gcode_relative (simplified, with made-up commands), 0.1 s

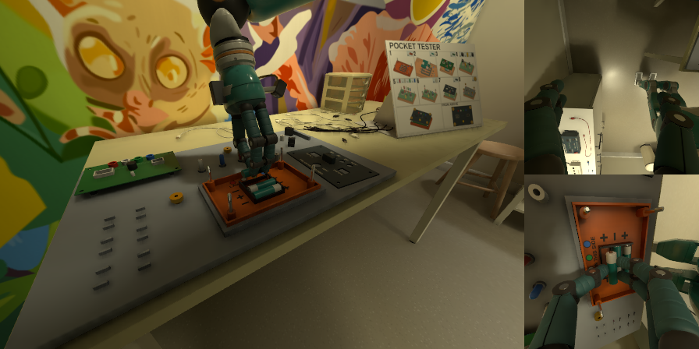R 421 -181 57, -34 0 -94, -94 -1 34, 9, tips 0 -12 145, 12 14 147, -12 14 147. L 338 506 386, 0 0 -100, 0 -100 0, 126, tips 0 75 145, 12 -74 147, -12 -74 147. Base. Head -31 31. Camera 174 -47 205, 73 -44 -51, -52 -86 0

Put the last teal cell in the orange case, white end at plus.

T1 G91 G1 X-0.2 Y0.1 Z-0.3 A0.0 B0.0 C0.0 S0.0
